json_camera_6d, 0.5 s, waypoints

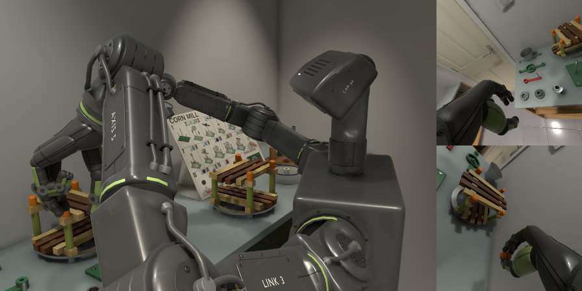R -263 15 1270, -11 82 56, -92 12 -36, 12, tips 15 31 124, 23 57 125, 6 59 125, -10 42 58, -22 41 52. L -201 86 609, 2 97 26, 98 3 -20, 32, tips 15 -23 124, 24 -71 125, 7 -70 125, -10 -40 66, -21 -39 60. Base. Camera 545, -2 -97 -26
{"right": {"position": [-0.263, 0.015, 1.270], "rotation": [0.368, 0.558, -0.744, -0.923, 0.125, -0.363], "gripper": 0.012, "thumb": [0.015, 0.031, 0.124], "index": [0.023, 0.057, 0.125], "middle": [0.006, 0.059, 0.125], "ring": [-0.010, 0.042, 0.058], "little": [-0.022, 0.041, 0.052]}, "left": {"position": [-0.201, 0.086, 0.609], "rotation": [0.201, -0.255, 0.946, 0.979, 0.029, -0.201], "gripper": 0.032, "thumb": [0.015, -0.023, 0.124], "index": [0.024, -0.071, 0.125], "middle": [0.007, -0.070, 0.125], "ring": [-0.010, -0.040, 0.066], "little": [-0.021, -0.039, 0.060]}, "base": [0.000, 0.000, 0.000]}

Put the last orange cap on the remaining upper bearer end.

{"right": {"position": [-0.122, -0.018, 1.277], "rotation": [0.185, 0.522, -0.833, -0.982, 0.079, -0.169], "gripper": 0.000, "thumb": [0.015, 0.041, 0.121], "index": [0.022, 0.053, 0.123], "middle": [0.005, 0.053, 0.122], "ring": [-0.010, 0.043, 0.056], "little": [-0.022, 0.042, 0.051]}, "left": {"position": [-0.201, 0.085, 0.609], "rotation": [0.201, -0.254, 0.946, 0.979, 0.030, -0.200], "gripper": 0.032, "thumb": [0.015, -0.023, 0.124], "index": [0.024, -0.071, 0.125], "middle": [0.006, -0.070, 0.125], "ring": [-0.010, -0.040, 0.066], "little": [-0.021, -0.039, 0.059]}, "base": [0.000, 0.000, 0.000]}
